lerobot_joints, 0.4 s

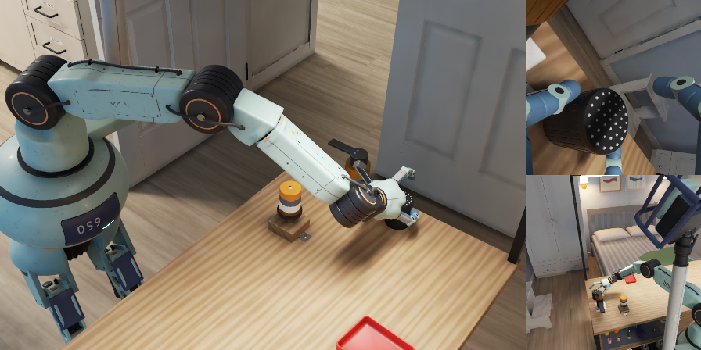R joints -29 70 56 -104 -52 119, 528 543 74, -9 86 -50, 84 34 43, 75, tips 0 -43 147, 43 25 147, -38 22 147. Torso joints 296. Base. Camera 1133 -479 1084, -56 53 -64, 69 72 0
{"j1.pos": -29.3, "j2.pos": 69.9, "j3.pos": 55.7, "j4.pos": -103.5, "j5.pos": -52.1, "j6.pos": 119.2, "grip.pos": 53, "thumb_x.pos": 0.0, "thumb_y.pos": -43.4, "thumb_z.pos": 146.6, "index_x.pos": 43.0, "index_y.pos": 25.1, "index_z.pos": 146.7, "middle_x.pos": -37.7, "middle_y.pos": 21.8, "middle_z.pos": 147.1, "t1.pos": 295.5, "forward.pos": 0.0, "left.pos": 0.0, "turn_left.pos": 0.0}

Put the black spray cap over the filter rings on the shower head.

{"j1.pos": -29.3, "j2.pos": 69.9, "j3.pos": 55.7, "j4.pos": -103.5, "j5.pos": -52.1, "j6.pos": 119.2, "grip.pos": 38, "thumb_x.pos": 0.0, "thumb_y.pos": -27.3, "thumb_z.pos": 145.6, "index_x.pos": 43.5, "index_y.pos": 25.1, "index_z.pos": 146.7, "middle_x.pos": -19.2, "middle_y.pos": 10.3, "middle_z.pos": 144.6, "t1.pos": 295.5, "forward.pos": 0.0, "left.pos": 0.0, "turn_left.pos": 0.0}
